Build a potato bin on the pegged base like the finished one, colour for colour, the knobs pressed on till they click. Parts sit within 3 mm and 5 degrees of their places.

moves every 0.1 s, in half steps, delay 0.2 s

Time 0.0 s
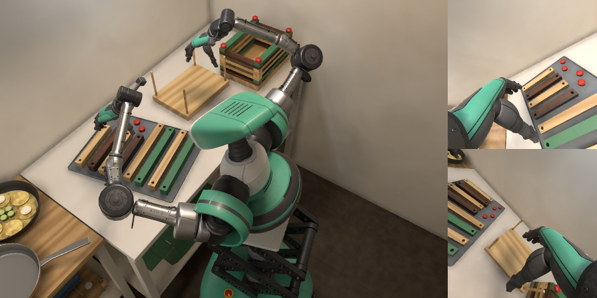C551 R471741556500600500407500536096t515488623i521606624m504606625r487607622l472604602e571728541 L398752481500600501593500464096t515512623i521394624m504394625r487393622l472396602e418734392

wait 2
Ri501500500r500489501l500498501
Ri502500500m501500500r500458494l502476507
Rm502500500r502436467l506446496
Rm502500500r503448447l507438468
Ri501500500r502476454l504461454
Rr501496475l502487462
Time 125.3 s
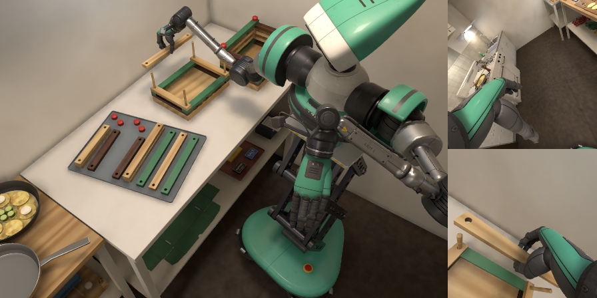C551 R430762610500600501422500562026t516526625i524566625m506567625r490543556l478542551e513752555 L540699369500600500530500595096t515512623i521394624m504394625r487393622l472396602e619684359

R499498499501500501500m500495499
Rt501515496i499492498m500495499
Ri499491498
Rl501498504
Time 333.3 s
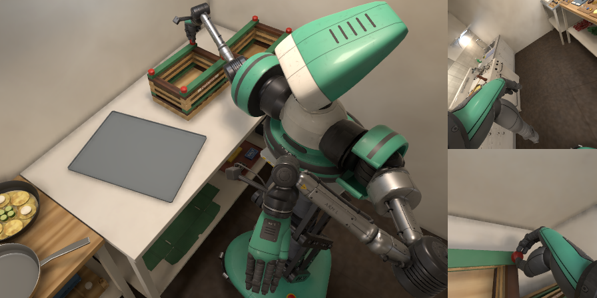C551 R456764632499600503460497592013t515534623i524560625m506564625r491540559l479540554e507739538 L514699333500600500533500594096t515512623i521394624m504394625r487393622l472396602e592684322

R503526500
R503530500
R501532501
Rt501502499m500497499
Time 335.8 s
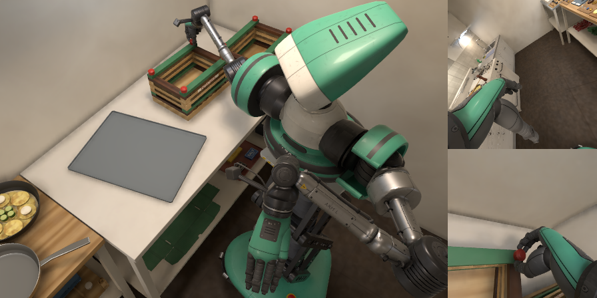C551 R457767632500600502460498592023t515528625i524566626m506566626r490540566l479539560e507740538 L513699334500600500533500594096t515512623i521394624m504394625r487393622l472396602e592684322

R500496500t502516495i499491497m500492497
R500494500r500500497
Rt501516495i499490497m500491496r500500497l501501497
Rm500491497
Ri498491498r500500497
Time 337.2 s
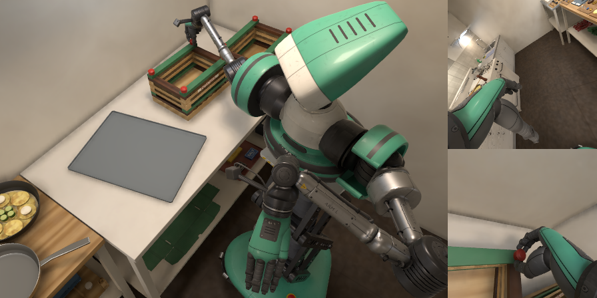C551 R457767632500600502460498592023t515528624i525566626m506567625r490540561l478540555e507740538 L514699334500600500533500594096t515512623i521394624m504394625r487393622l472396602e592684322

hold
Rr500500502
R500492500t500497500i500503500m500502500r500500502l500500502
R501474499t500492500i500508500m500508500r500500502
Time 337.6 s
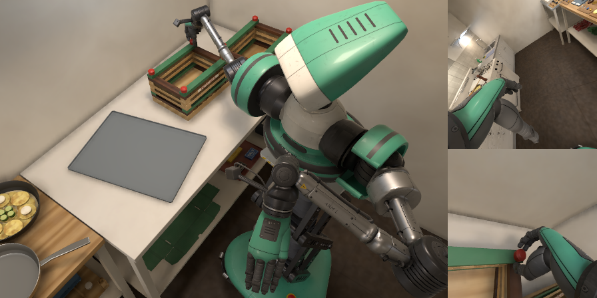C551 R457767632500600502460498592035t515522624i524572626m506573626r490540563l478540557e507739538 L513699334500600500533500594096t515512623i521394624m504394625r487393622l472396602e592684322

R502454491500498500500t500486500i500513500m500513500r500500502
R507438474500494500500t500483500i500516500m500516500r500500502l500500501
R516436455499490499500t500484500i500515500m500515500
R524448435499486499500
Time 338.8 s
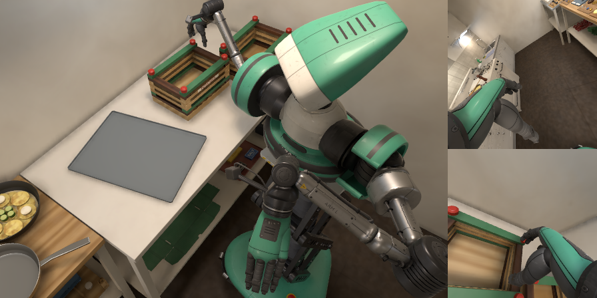C551 R468742598499600503438497578080t515499624i524594626m507594626r490540566l479539560e520752529 L513699334500600500533500594096t515512623i521394624m504394625r487393622l472396602e592684322

R512486463499490499500e525500499
R508494483e517498502
hold
hold
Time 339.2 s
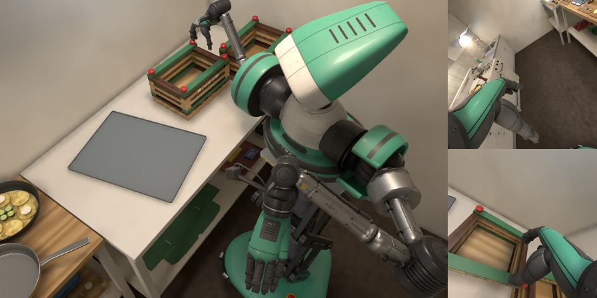C551 R471738587500600502431498572080t515499624i524594626m507594626r490540566l479539560e524753528 L514699333500600500533500594096t515512623i521394624m504394625r487393622l472396602e592684322

hold
hold
hold
hold
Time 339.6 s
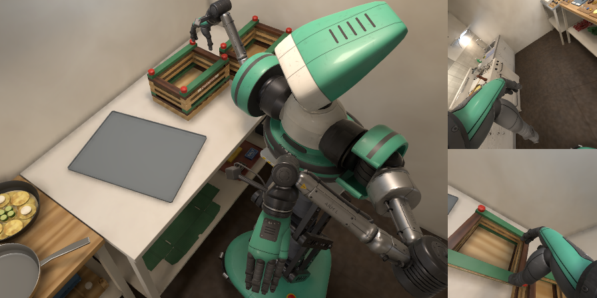C551 R471738587500600502431499572080t515499624i524594626m507594626r490540566l479539560e524753528 L513699334500600500533500594096t515512623i521394624m504394625r487393622l472396602e592684322

hold
hold
hold
hold
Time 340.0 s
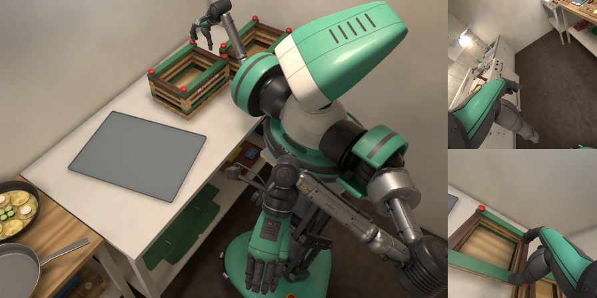C551 R472738587500600501431499572080t515499624i524594626m507594626r490540566l479539560e524753528 L514699334500600500533500594096t515512623i521394624m504394625r487393622l472396602e592684322

hold
hold
hold
hold
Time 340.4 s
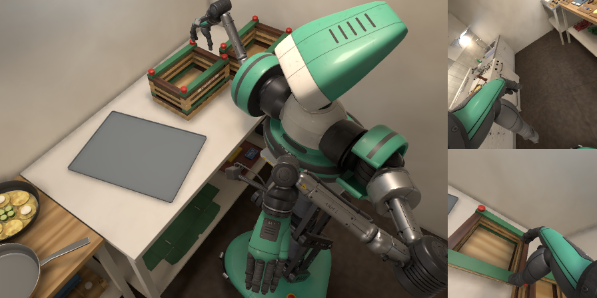C551 R472738587500600501431499572080t515499624i524594626m507594626r490540566l479539560e524753528 L513699334500600500533500594096t515512623i521394624m504394625r487393622l472396602e592684322

done
